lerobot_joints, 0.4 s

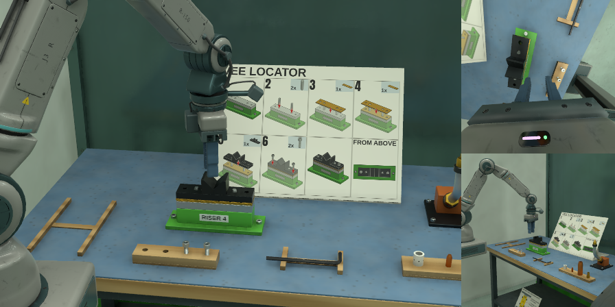R joints 50 25 14 109 -9 47 -135, 427 -295 161, -1 0 -100, -97 -25 1, 30. Torso joints 537. Base. Camera -792 -426 716, 92 7 -40, 7 -100 -1
{"j1.pos": 50.2, "j2.pos": 24.9, "j3.pos": 14.3, "j4.pos": 109.2, "j5.pos": -8.7, "j6.pos": 46.9, "j7.pos": -135.4, "grip.pos": 27, "t1.pos": 537.1, "forward.pos": 0.0, "left.pos": 0.0, "turn_left.pos": 0.0}

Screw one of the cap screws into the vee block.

{"j1.pos": 61.1, "j2.pos": 25.1, "j3.pos": 18.4, "j4.pos": 123.1, "j5.pos": -14.5, "j6.pos": 34.2, "j7.pos": -160.2, "grip.pos": 27, "t1.pos": 537.0, "forward.pos": 0.1, "left.pos": 0.0, "turn_left.pos": 0.0}
